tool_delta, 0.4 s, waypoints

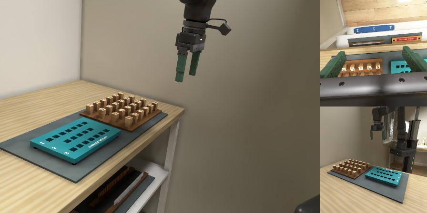R 101 162 758, 0 100 0, -42 0 -91, 110. Base. Camera 403, 5 34 94, 99 -13 0

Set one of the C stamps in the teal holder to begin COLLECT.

R499500501501500501500 B613514501
